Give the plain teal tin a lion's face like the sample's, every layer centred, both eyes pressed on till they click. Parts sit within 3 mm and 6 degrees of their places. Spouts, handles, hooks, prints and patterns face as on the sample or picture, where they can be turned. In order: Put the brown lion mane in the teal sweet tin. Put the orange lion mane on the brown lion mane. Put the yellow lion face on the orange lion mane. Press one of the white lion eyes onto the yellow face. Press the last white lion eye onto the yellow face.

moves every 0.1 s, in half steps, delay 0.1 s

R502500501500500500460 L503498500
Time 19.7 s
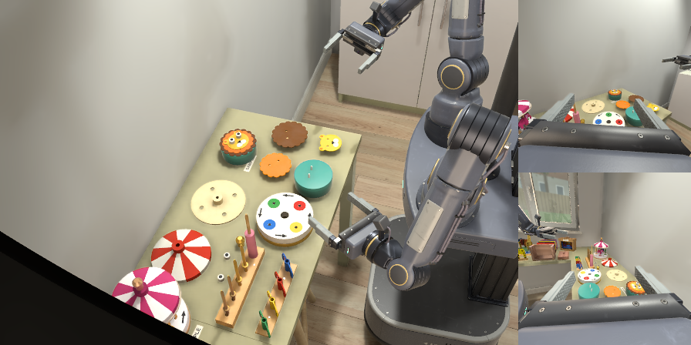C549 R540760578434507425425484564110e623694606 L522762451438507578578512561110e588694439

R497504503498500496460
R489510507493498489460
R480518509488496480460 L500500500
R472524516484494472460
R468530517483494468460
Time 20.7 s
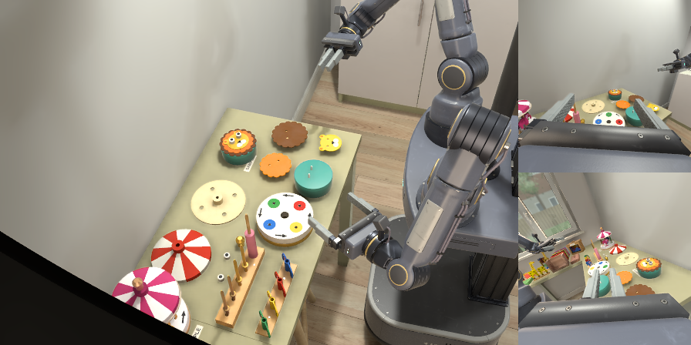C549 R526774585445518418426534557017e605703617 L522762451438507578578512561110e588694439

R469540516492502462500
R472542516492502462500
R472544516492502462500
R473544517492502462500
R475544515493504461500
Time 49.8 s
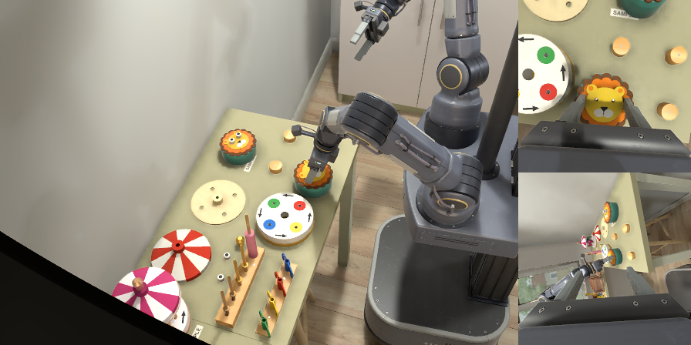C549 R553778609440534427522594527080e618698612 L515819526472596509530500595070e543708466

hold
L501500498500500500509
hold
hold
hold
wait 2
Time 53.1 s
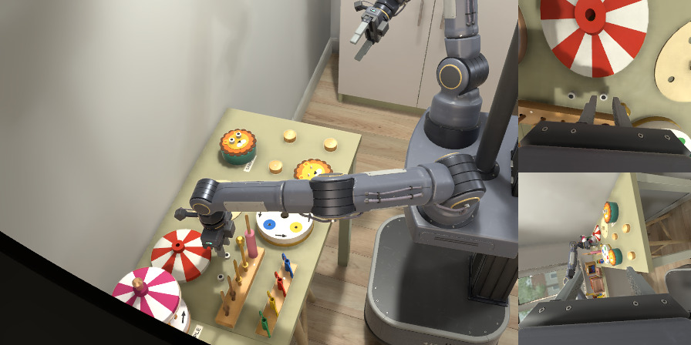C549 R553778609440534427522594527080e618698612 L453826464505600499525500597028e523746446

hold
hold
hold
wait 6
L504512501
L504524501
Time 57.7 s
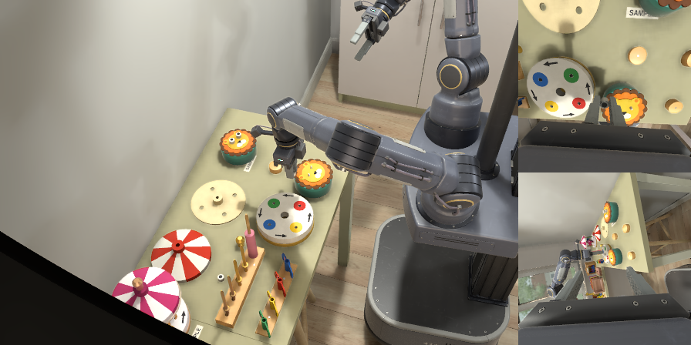C549 R553778609441534427522594527080e618698612 L505811520505600498540500592016e535718459

L552520522500504500500
L528516510
hold
hold
hold
hold
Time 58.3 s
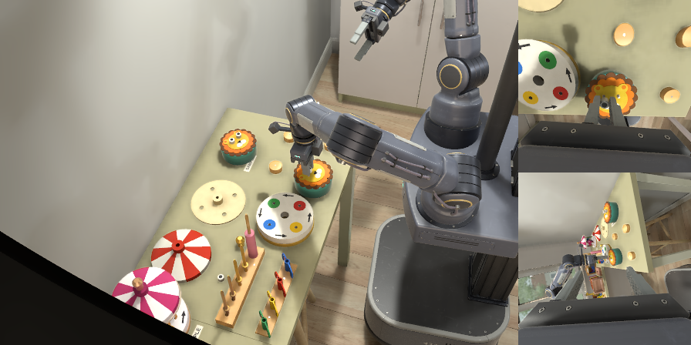C549 R553778609440534427522594527080e618698612 L512814523505600498541500591016e535717461

hold
L500500497
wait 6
L501508498500500500490
L501516498
L501516498
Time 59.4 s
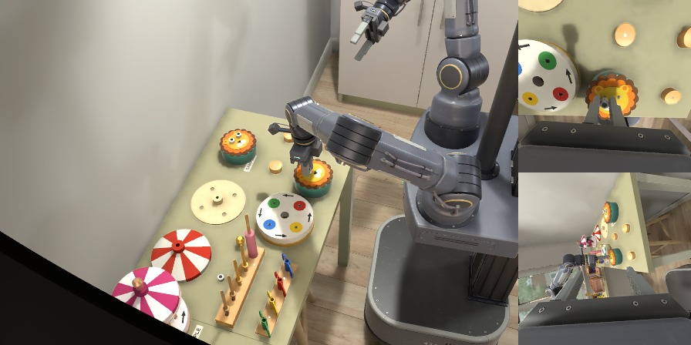C549 R553778609440534427522594527080e618698612 L512816523505600498541500591016e534718461

L501514498
L501514498
L501512498
L501512498
L501518498
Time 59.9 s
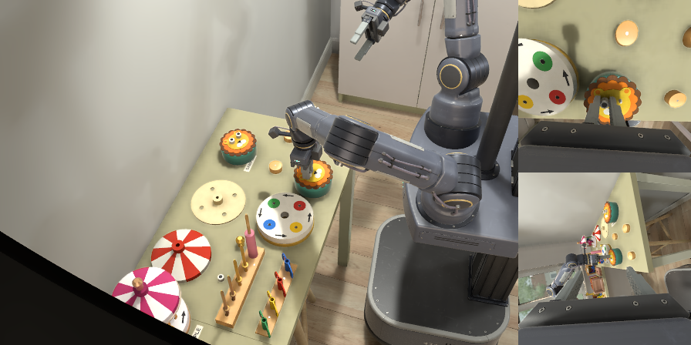C549 R553778609440534427522594527080e618698612 L512819523505600497541500591016e533719462

hold
hold
L501506498
L501498498
R501498498 L501496498
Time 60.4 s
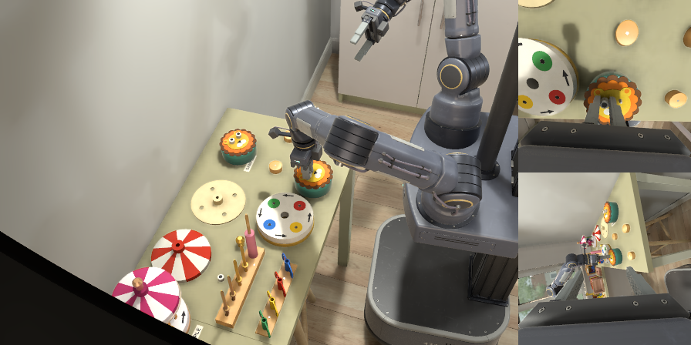C549 R553778609440534427522594527080e618698612 L512819523505600497541500591016e533719462

hold
hold
L500496500500500500510
L500498500500500500507
hold
hold
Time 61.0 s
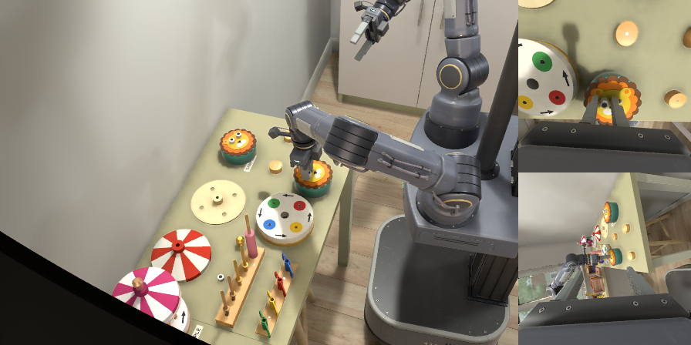C549 R553778609440534427522594527080e618698612 L512818523505600498541500591023e533719462

hold
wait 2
L500474497
L491452492
L459452477
L427468463500500500505
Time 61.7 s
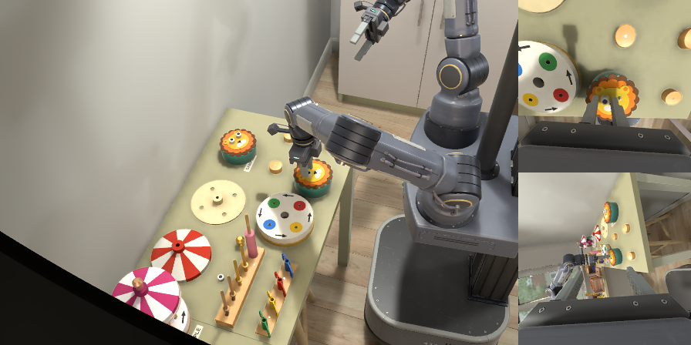C549 R553778609440534427522594527080e618698612 L510812522505600498541500591023e535717459

L407486455
L400498452501498498500
L400502449
L401504450500498500500
L403502449
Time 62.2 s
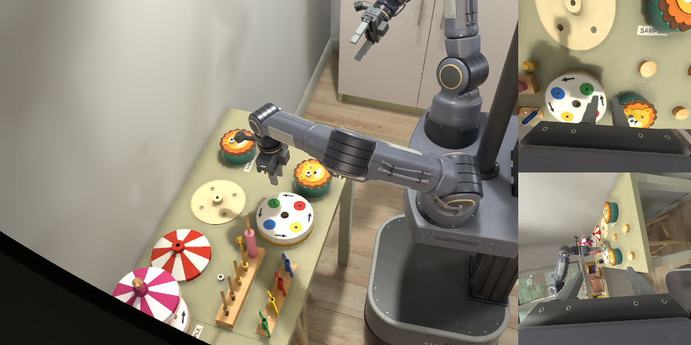C549 R553778609440534427522594527080e618698612 L485810510506600498540499592023e530725456

L404502444
L411504435499498502500
L419506426
L430506412498498499500
L443508402
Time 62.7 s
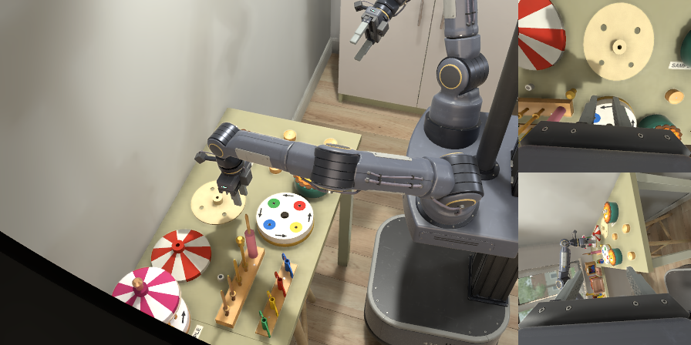C549 R553778609440534427522594527080e618698612 L461811493506600498539500592028e523737456

L456510396
L467510392
L476508390
L483512391
L490530399
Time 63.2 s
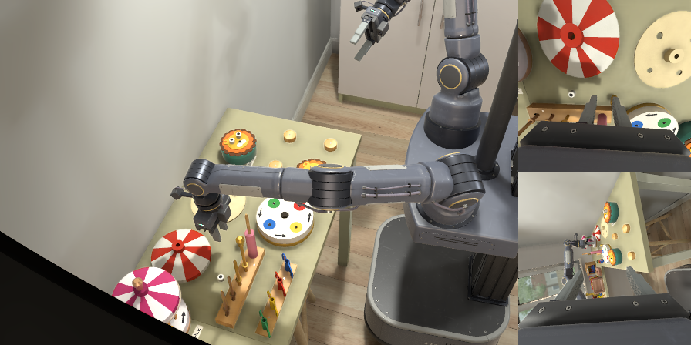C549 R553778609440534427522594527080e618698612 L450814464507600497539500592028e522745448

L493546414
L498552439
L504550467
L506530487
L504510498
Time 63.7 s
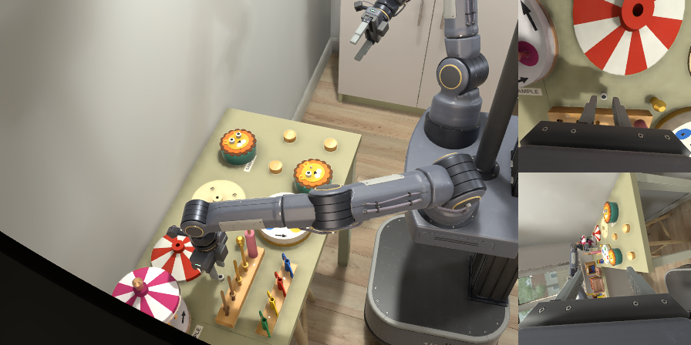C549 R553778609440534427522594527080e618698612 L449826448507600497539500592028e522753442

L502498501
hold
hold
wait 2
L504498501
hold
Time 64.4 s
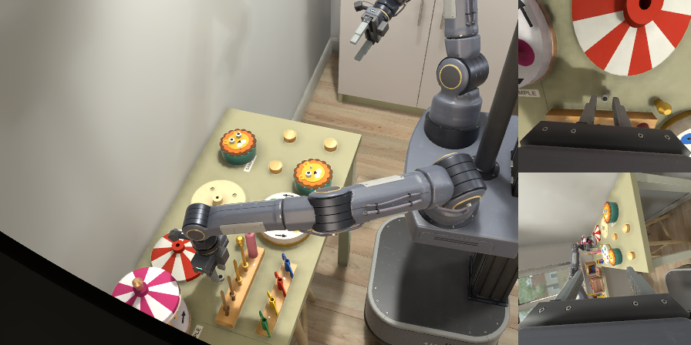C549 R553778609440534427522594527080e618698612 L450826448507600497539500592028e522752442

hold
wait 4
L502510501
L502524501
L501528498
L501520498
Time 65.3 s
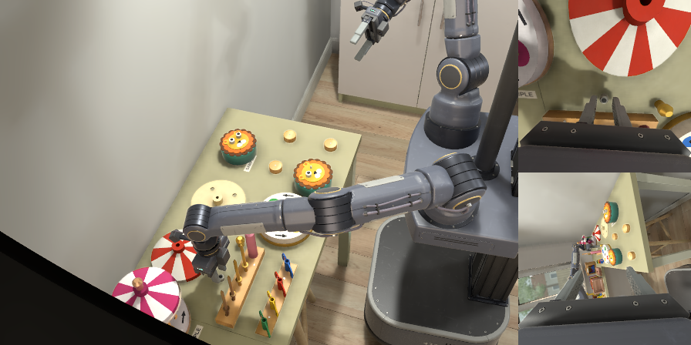C549 R553778609440534427522594527080e618698612 L450830448507600497539500592028e522755442

L502510501
hold
hold
hold
L501498498500498500485
hold
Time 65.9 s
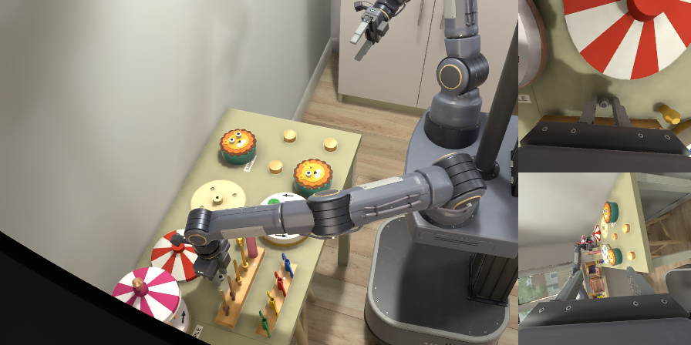C549 R553778609440534427522594527080e618698612 L450832448507600497539500592028e522755442

hold
hold
hold
hold
hold
L503498500502500501496
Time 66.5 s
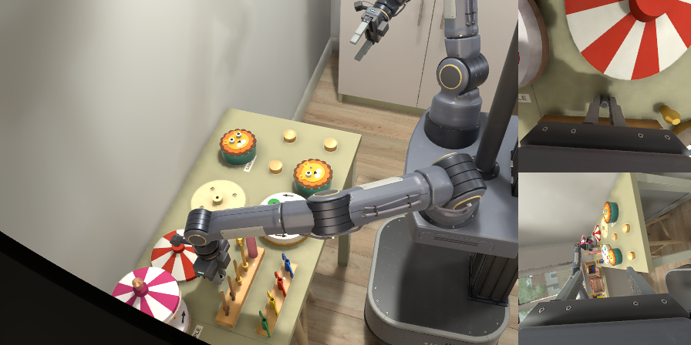C549 R553778609440534427522594527080e618698612 L449832448507600497538500593016e522756442

hold
hold
L502498501
L500486503
L499464504
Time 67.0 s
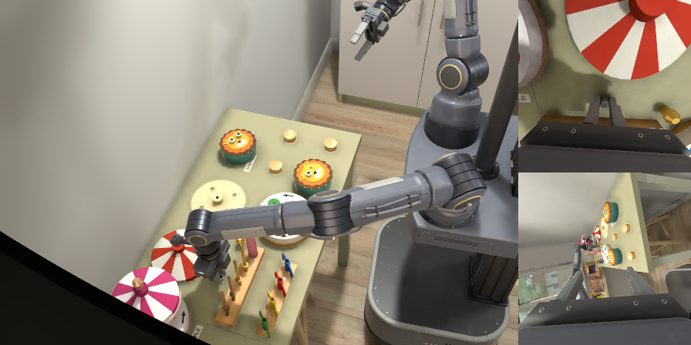C549 R553778609440534427522594527080e618698612 L449831448507600498538499593016e522755442

L497438513e500470518
L498418527
L502422551
L511448579
L517474599498502499500
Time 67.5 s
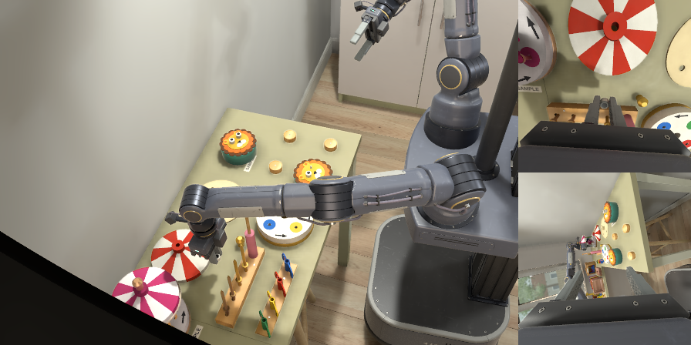C549 R553778609440534427522594527080e618698612 L450815459506600498538500593016e523745447

L520484605
L525488606500502500500
L532490603502506501500
L539490597500516500500
L551492596501528498500
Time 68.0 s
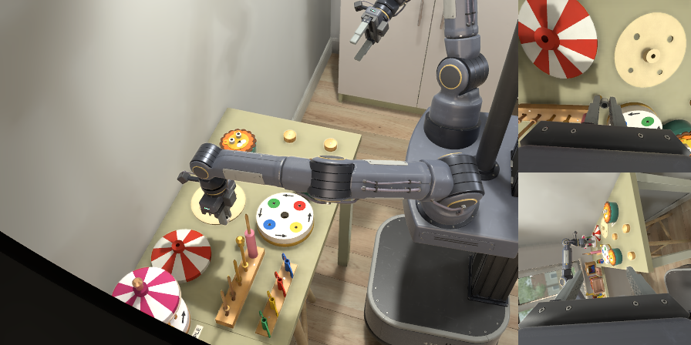C549 R553778609441534427522594527080e618698612 L457812487506600497544500590016e523739456

L560492588500534500500
L572494580502536501500
L581494569500536500500
L589496565501538498500
L591496559501538498500
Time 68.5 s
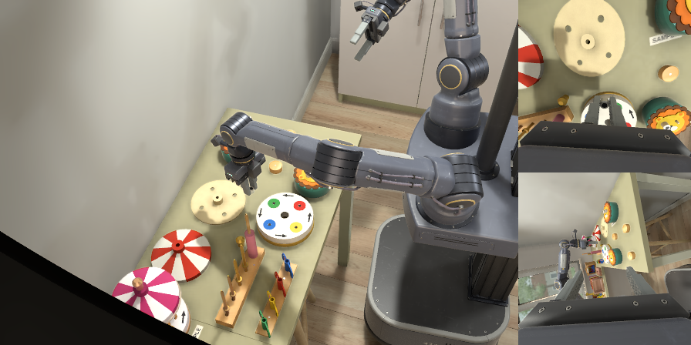C549 R553778609441534427522594527080e618698612 L476810508505600495571501571016e527730458

L593498553501536498500
L596498553500536500500
L596498553500536500500
L592500552501536498500
L592504552501538498500
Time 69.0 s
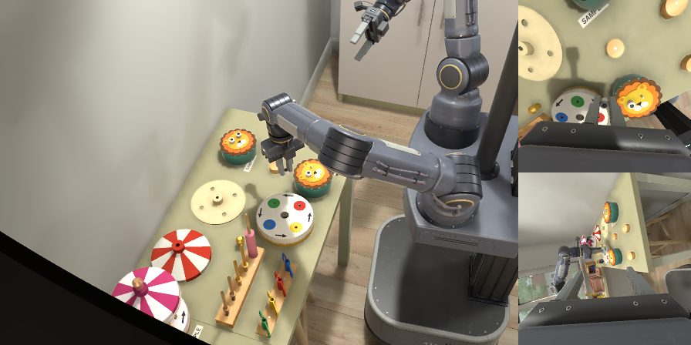C549 R553778609441534427522594527080e618698612 L501810523503600494590500543016e531723460

L583510544500532500500
L563518534500520500500
L539518522501510498500
L515510507
hold
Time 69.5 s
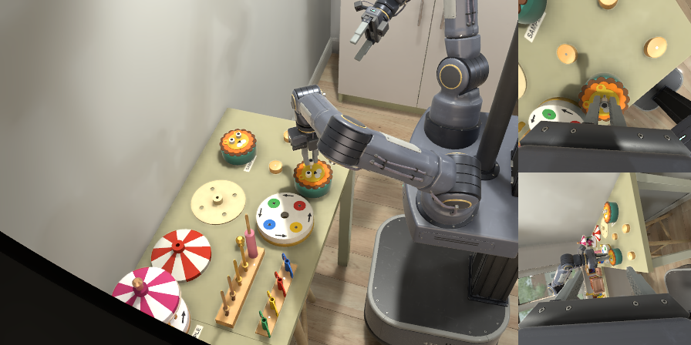C549 R553778609441534427522594527080e618698612 L515814531502600493596500527016e530722465

hold
L501498498
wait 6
L500500497
hold
hold
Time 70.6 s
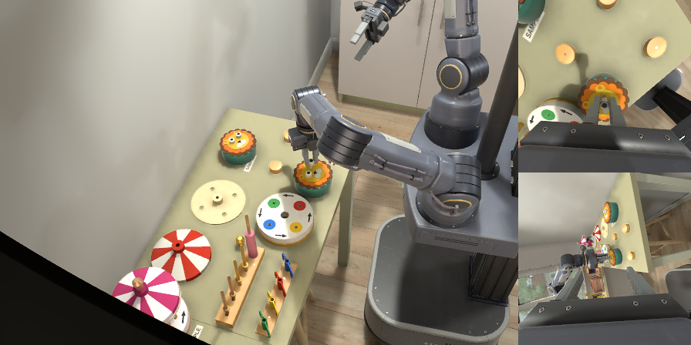C549 R553778609440534427522594527080e618698612 L515814530502600493596500527016e530722465

hold
L500508500500500500490
L500516500
L500516500500502500500
L501514498
L501514498
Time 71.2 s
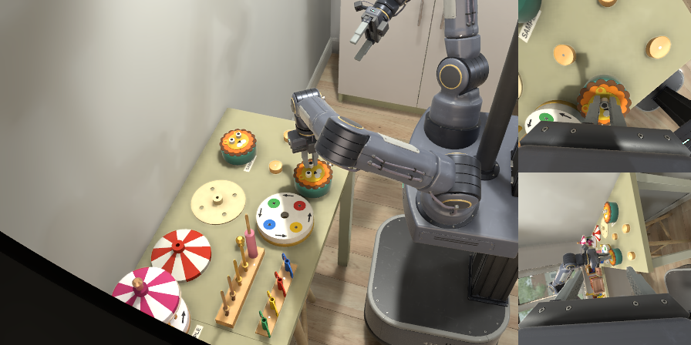C549 R553778609440534427522594527080e618698612 L514817531502600493597500526016e529724466

L501514498
L501512498
L501514498
L501516498
hold
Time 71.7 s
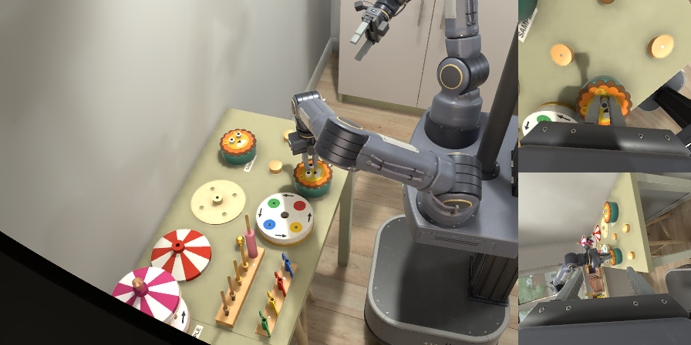C549 R553778609440534427522594527080e618698612 L514819530502600493597500526016e528725467

hold
L500506497
L501498498
L501496498
hold
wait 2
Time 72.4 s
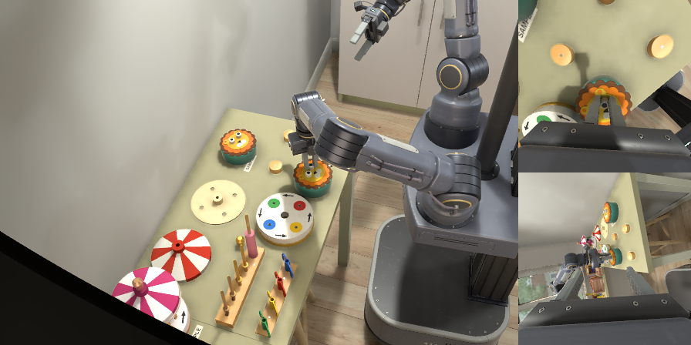C549 R553778609440534427522594527080e618698611 L514819530502600493596500526016e529725466

L500496500500500500510
L500498500500500500507
hold
hold
hold
hold
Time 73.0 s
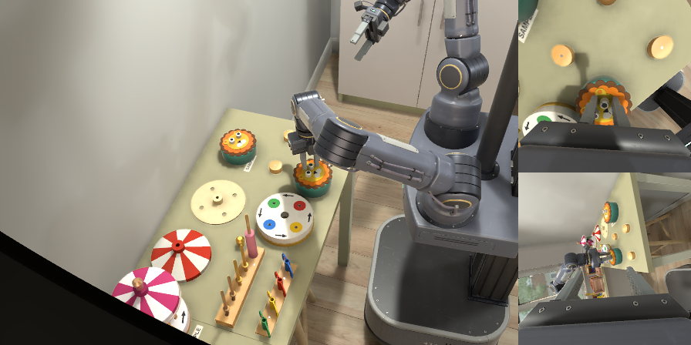C549 R553778609440534427522594527080e618698612 L514819531502600493596500526023e529725466

hold
hold
L503478497
L502456494500500500540
L503430487500500500540
L506416477500500500540
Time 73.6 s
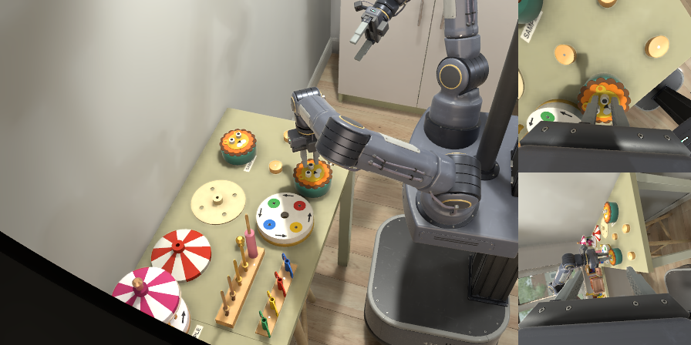C549 R553778609440534427522594527080e618698612 L514812530502600493597500526023e532720464

L512414460500500500540
L515422450500500500540
L514440455500500500539
L512460466
L508478481
